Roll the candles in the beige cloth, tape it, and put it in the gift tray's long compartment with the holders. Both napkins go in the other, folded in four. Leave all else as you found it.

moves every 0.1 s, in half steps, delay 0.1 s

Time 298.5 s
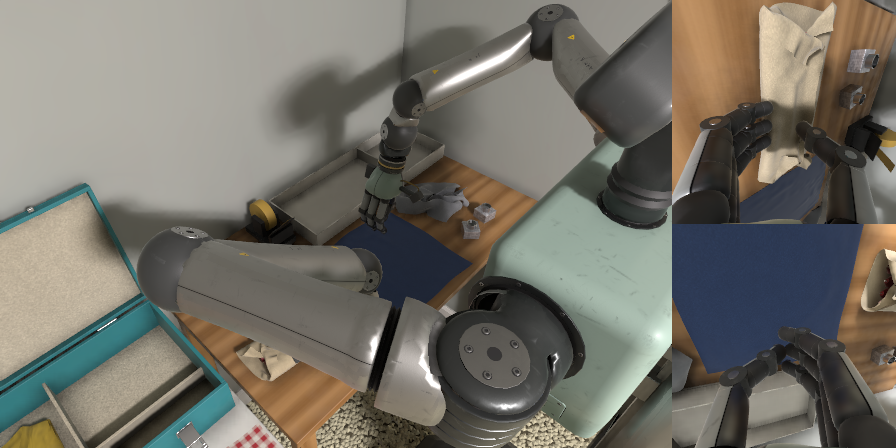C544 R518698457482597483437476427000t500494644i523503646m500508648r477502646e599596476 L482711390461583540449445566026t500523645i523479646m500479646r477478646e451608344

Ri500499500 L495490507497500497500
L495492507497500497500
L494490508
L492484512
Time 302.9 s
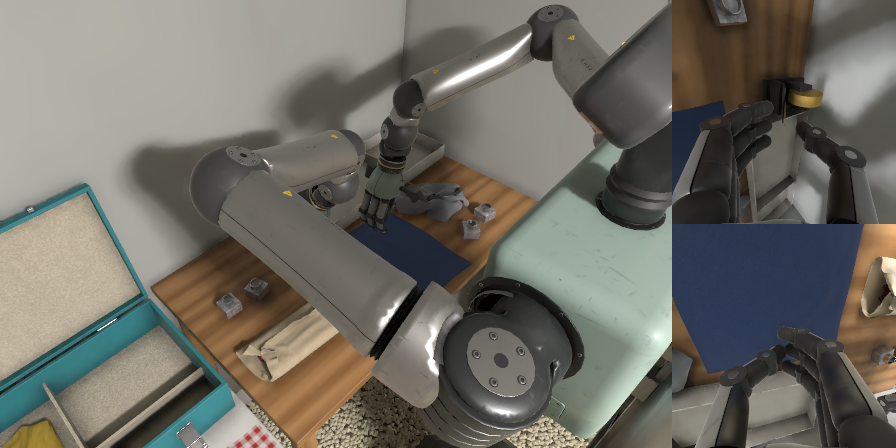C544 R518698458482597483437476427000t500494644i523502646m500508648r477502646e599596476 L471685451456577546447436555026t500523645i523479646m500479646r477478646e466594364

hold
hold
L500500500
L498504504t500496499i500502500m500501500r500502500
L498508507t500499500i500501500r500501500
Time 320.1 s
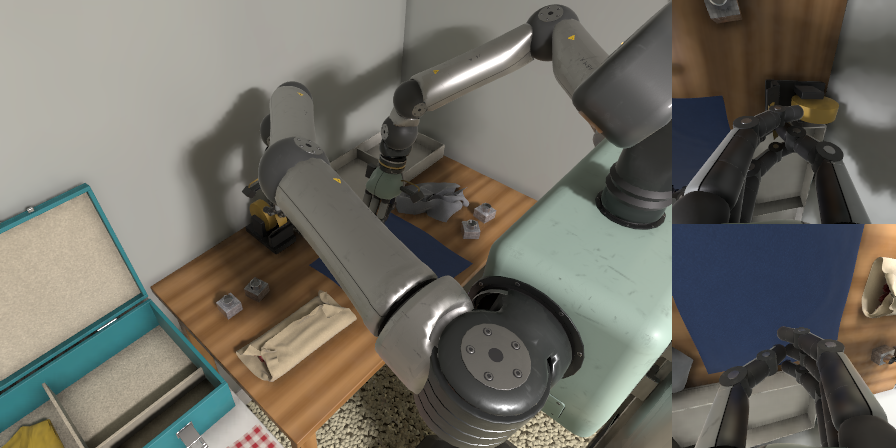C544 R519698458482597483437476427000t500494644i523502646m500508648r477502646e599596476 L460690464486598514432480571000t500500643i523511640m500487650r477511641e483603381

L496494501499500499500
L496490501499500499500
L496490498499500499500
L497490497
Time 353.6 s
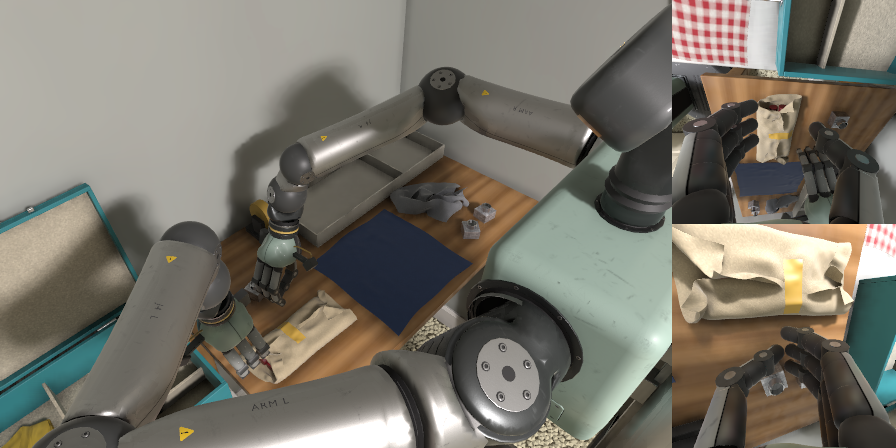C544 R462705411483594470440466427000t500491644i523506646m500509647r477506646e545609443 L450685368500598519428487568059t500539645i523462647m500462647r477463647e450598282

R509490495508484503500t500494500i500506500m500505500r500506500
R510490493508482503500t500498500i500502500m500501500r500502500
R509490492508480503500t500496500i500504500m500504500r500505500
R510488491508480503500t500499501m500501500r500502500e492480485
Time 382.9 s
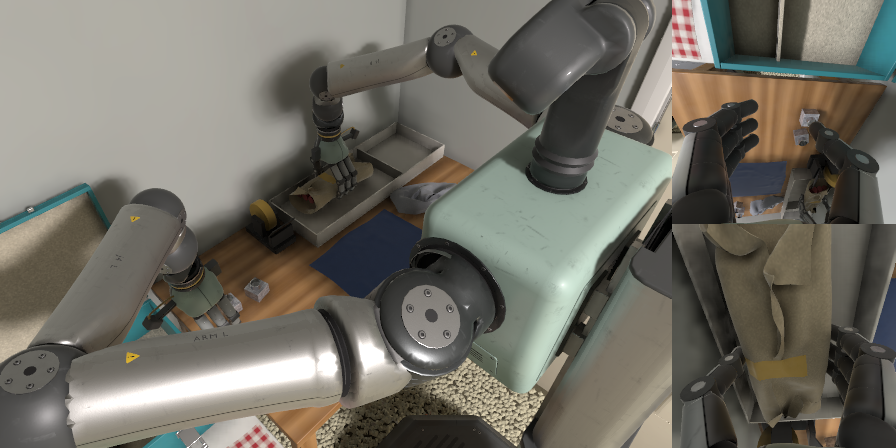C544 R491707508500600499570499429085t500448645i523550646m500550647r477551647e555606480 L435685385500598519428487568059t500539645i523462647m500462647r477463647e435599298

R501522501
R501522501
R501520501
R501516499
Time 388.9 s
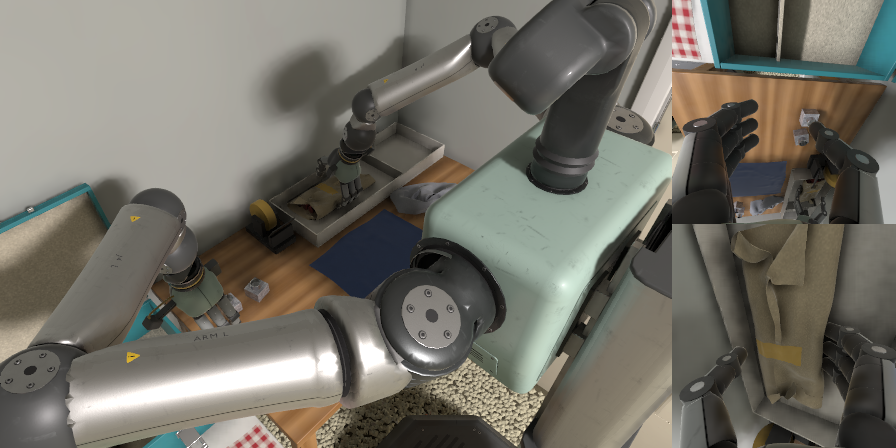C544 R491710507470591530564542436087t500447645i523551646m500551647r477551646e577606490 L435685385500598519428487568059t500539645i523462647m500462647r477463647e435598299

R496500504t500502500r500498500
R497500506t500504500i500496500m500496500r500496500
R497500506t500503500
hold
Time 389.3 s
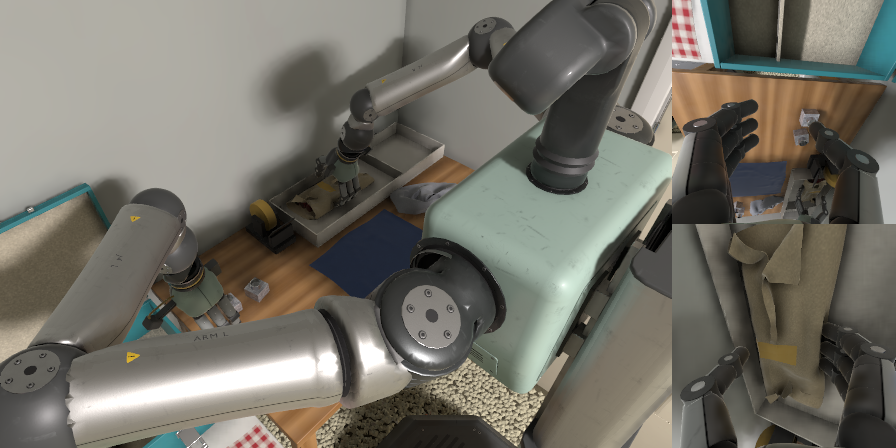C544 R490711508470591530564542436082t500449645i523549646m500549646r477549646e576607490 L435685385500598519428487568059t500539645i523462647m500462647r477463647e435598299

R501498501t500499500i500499500m500499500r500499500
Rt500501500i500498500m500498500r500498500
hold
Rt500500499i500499500m500499500r500499500
Rt500501500i500499500m500499500r500499500
Rt500507500i500496500m500496500r500496500
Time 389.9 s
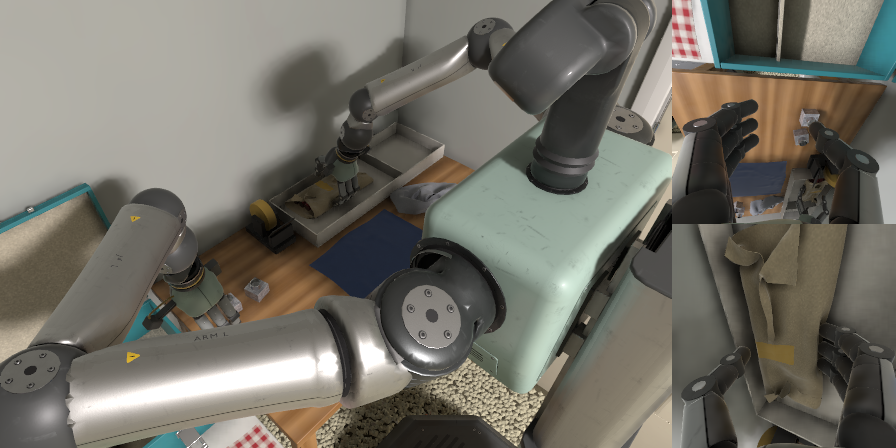C544 R490711509470591530564542436078t500451645i523547646m500547646r477547646e576607490 L435685385500598519428487568059t500539645i523462647m500462647r477463647e435598299

Rt500502500i500499500m500499500r500499500
Rt500505500i500497500m500497500r500497500
Rt500499500i500500501m500500501r500500501
hold
Rt500498500
L503498503
R503496497i500499499m500500499r500500499 L504500507497498500500
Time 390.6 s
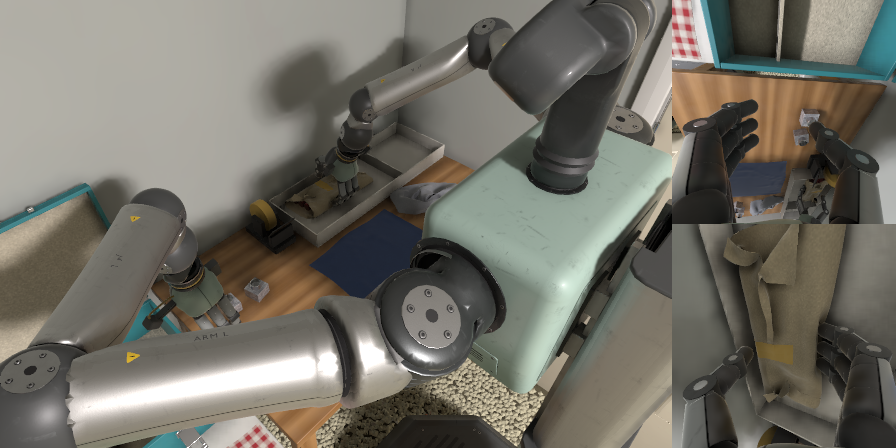C544 R490711509470591530564542436074t500454645i523546647m500546647r477546647e576607490 L435685385500598519428487568059t500539645i523462647m500462647r477463647e435598299

R504492496 L505502514497496500500
R507490496499500499500 L505502523497496500500
R509490495 L506504527494494500500
R509488492499500499500m500499500r500499500 L508506530493492498500
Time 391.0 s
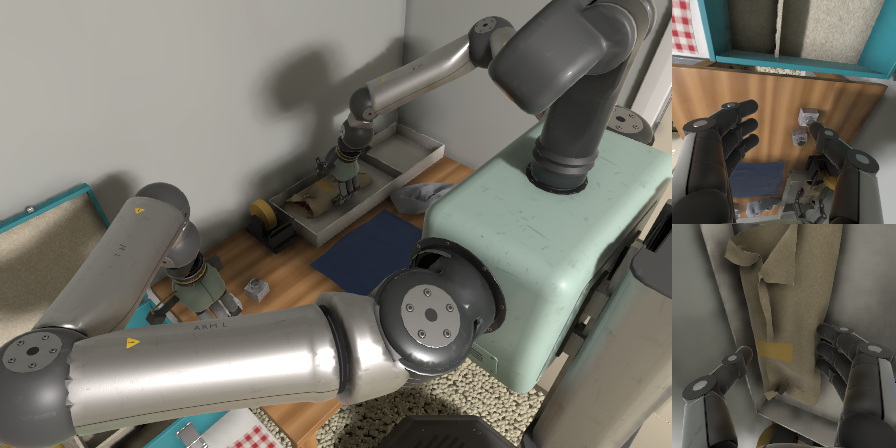C544 R490710508471591530564542436075t500453645i523545646m500546646r477546646e576606490 L435686387500598518427488567059t500539645i523462647m500462647r477462647e433597303

R512484492497500497500 L508506530494494500500
R513480491496502496500t500501500i500499500 L508506530494494500500
R515476489493504495500 L510508532494494500500
R517472489492504494500m500499500r500499500 L511508533497494500500
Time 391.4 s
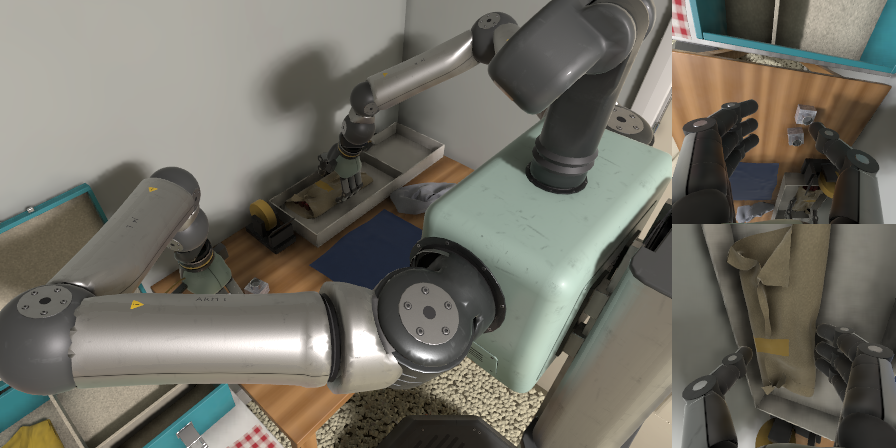C544 R492707506473592528565539435074t500453645i523545646m500545646r477545646e578604490 L437688395500599512423492564059t500539645i523462647m500462647r477462647e432595315

R522468491490504495500 L513512535497494500500
R524468491489506494500i500499500m500499500r500499500e507480499 L515514538496494501500m500501500
R524468494489508494500t500503500i500498500m500498500r500498500e503478497 L516516542494494500500
R523470495490508492500t500501500i500499500m500499500r500499500 L518518543494494500500
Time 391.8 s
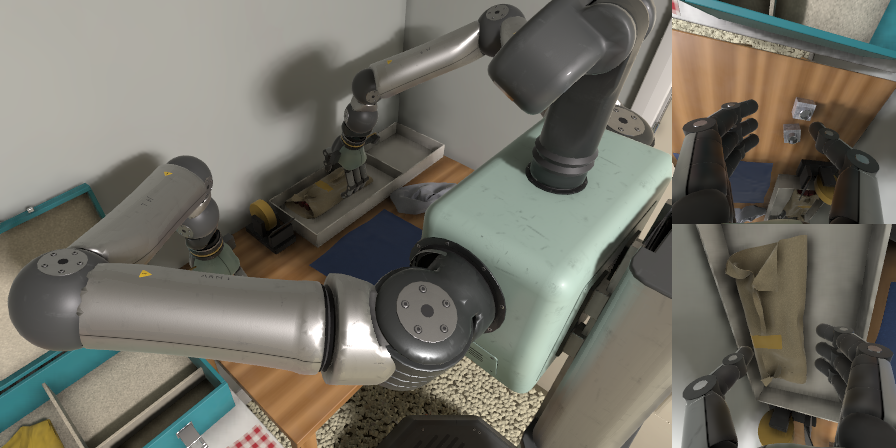C544 R496701505477594524564533431073t500454645i523544646m500545646r477545646e580600490 L439690401500600510421494561059t500539645i523462647m500462647r477462647e431595326

R523476501490508492500t500502500i500499500m500499500r500499500 L518518543496494501500
R524480503490510495500t500505500i500497500m500497500r500497500 L519520545496494501500
R529482511490514495500t500501500i500499500m500499500r500499500 L519520545497494500500e512502567
R536482519490518495500t500504500i500497500m500497500r500497500 L519518542497494500500i500501500e514504563
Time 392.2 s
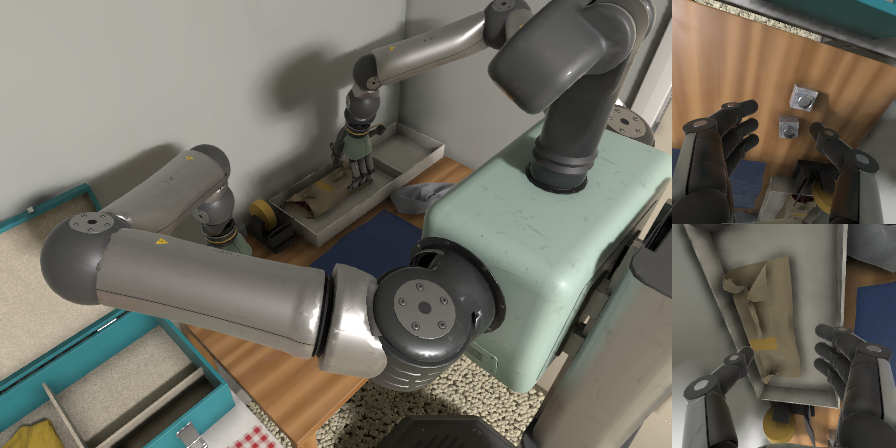C544 R502695504483597517560524424070t500456645i523543646m500543646r477543646e582596490 L443695412500600505418497557059t500539645i523462647m500462647r477462647e432596340

R545482526490522495500t500499500i500499500m500499500r500499500 L518516540496496501500
R554484532489524494500t500501500 L517518536497496500500
R559482541490526492500m500499500r500499500 L514516533497496500500
R560484542492528494500i500499500 L513514529497496500500
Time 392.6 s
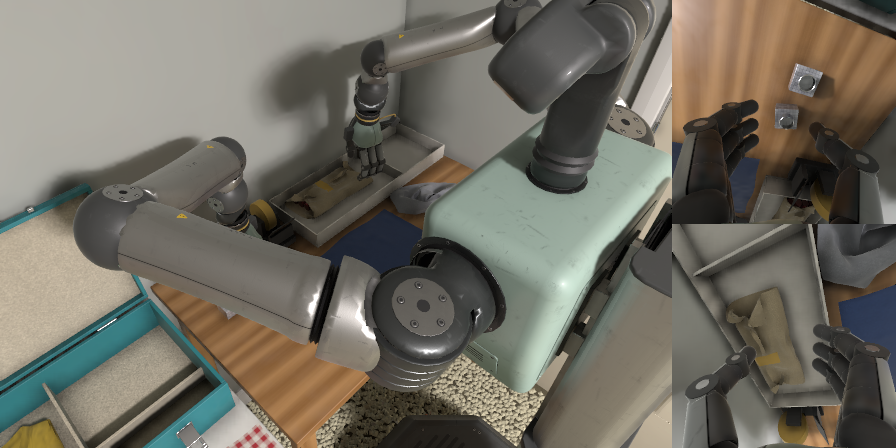C544 R509692509488599512550517415066t500458645i523541646m500541646r477541646e588595491 L446699420500600502416499554059t500539645i523463647m500462647r477462647e435598353

R562486544490530495500 L510510523497496500500
R563486545490530495500t500501500m500499500r500499500 L509508516r500501500
R559486544492528494500t500502500i500499500m500499500r500499500e511498501 L507504510
R553488541492526494500t500501500e504494499
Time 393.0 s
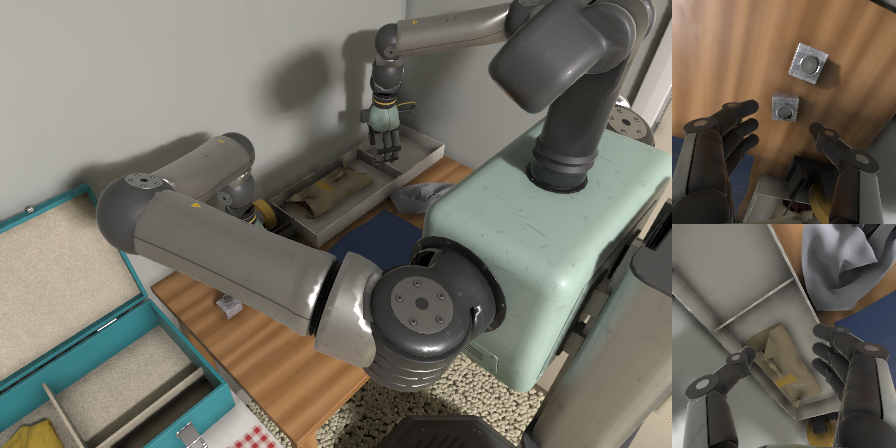C544 R524689520495600506528507404065t500458645i523540646m500541646r477541646e595596492 L449703427500600500414500552059t500539645i523463647m500462647r477463647e437600360

R545490535493522495500t500502500i500499500m500499500r500499500
R541492530496520496500t500506499i500497500m500497500r500497500
R530494521497514497500t500501500i500498500m500498500r500498500 L500500497
R521494514499508499500t500504500i500497500m500497500r500497500
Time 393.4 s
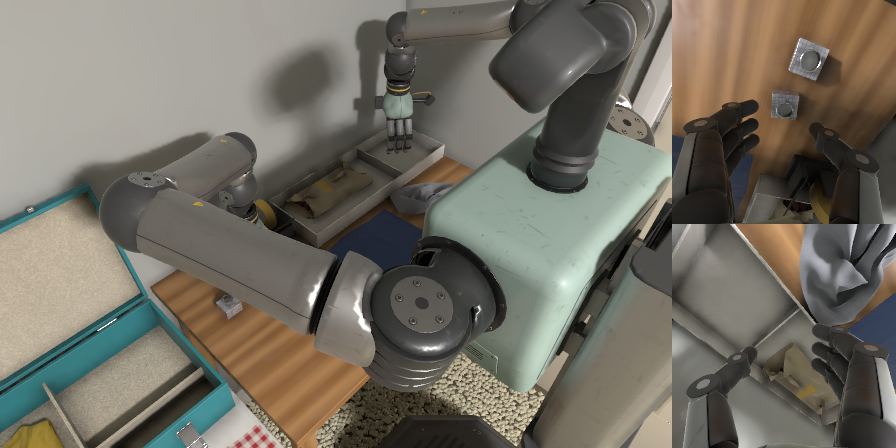C544 R535687529499600501511501401062t500460645i523539646m500540646r477540646e597595492 L449703428500600500414500552059t500539645i523463647m500462647r477463647e438600361

R511496506499504499500t500499500i500499500m500499500r500499500
Rt500499500
hold
hold
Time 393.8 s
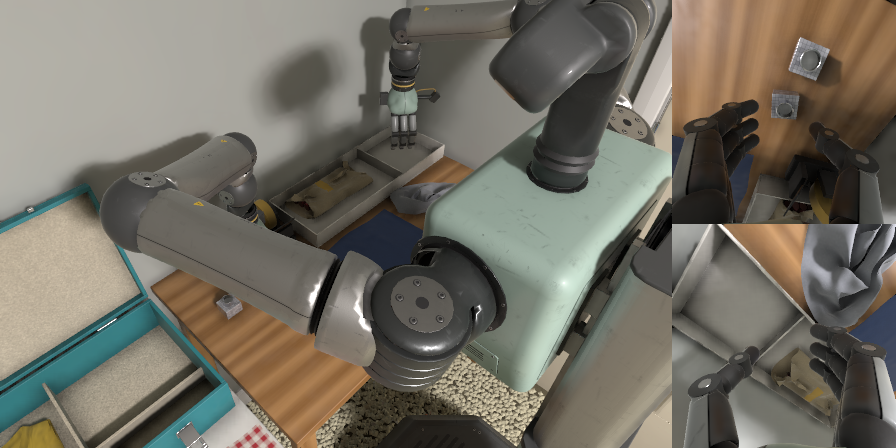C544 R538687531500600500507500400058t500462645i523538646m500538646r477538646e598595492 L449703428500600500414500552059t500539645i523463647m500462647r477463647e438600361

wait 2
L500498497
R499498496 L499498496
hold
L499500496
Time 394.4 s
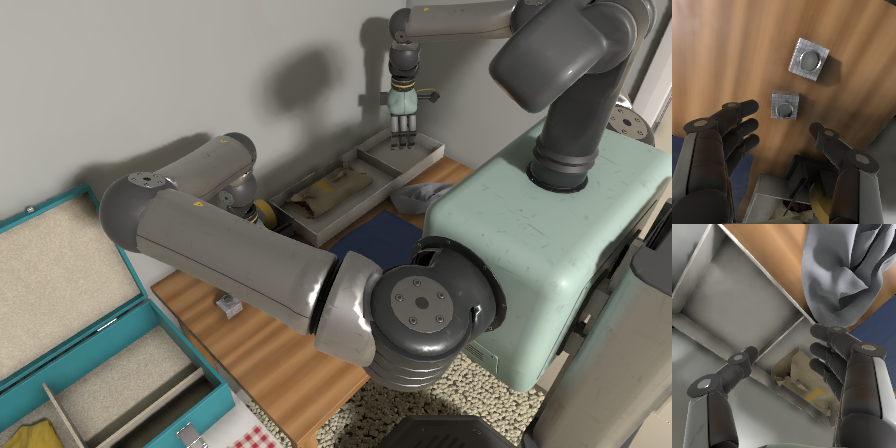C544 R537687531500600500507500400059t500461645i523538646m500538646r477538646e597595492 L449703428500600500414500552059t500539645i523463647m500462647r477463647e438600360

hold
hold
L500504497t500499500m500501500
L500510497i500501500m500502500r500501500
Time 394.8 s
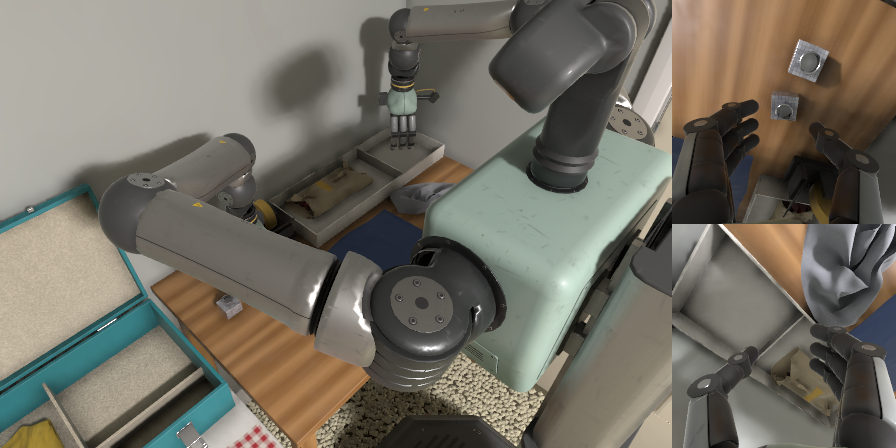C544 R537687531500600500507500400059t500461645i523538646m500538646r477538646e597595492 L449703427500600500414500552059t500539645i523463647m500462647r477463647e438600360

L500518497t500497500i500502500r500502500
L499524496t500498500
L497530494t500497500m500501500
L499532493t500499500m500502500
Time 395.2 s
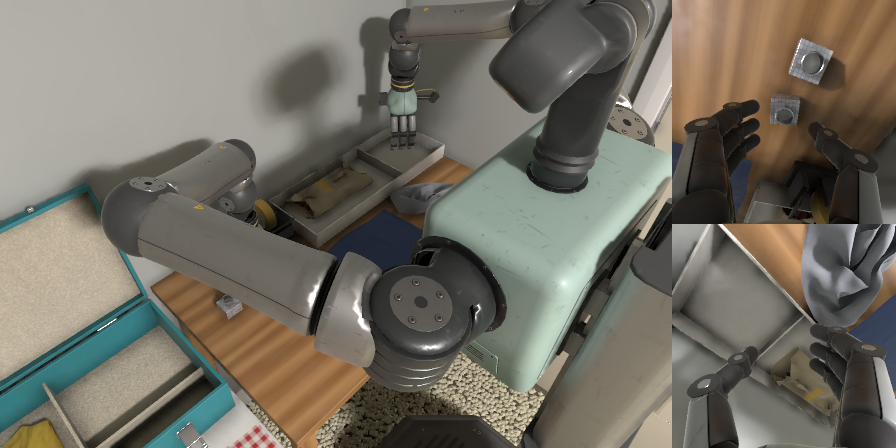C544 R537687531500600500507500400059t500461645i523538646m500538646r477538646e597595492 L449706427500600500414500552056t500538645i523464647m500464647r477464647e437603361

L502532493
R502496496 L500528494i500501500r500501500
L499522496
L499514496
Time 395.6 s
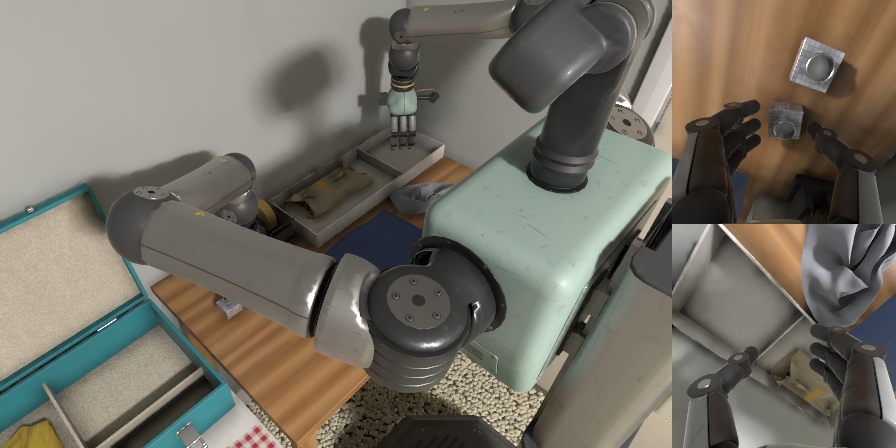C544 R537687531500600500507500400059t500461645i523538646m500538646r477538646e597595492 L448713427500600500414500552053t500536645i523465647m500465647r477465647e437607361

R500498497
hold
Lt500498500i500502500m500502500r500502500
Li500501500m500501500r500501500
Lt500493498i500504499m500503499r500503499
Lt500497500m500503500r500503500
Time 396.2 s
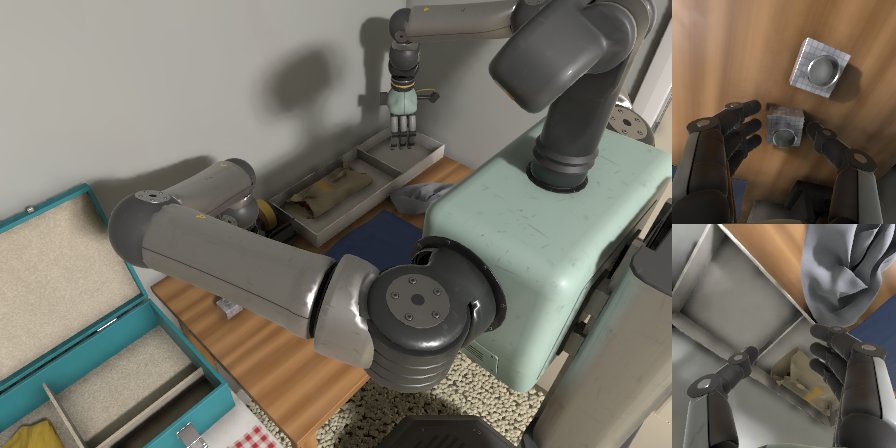C544 R537687531500600500507500400059t500461645i523538646m500538646r477538646e598595492 L448716426500600500414500552051t500536645i523466647m500466647r477466647e437608361

Lt500495499m500503500r500503500
Lt500499500i500501500m500501500r500501500
Lt500498500i500503500m500503500r500503500
Lt500496499i500502500
Lt500499500i500500501m500501500r500501500
Lt500499500i500500501m500501500r500501500
Lt500495500i500503500m500503500r500503500
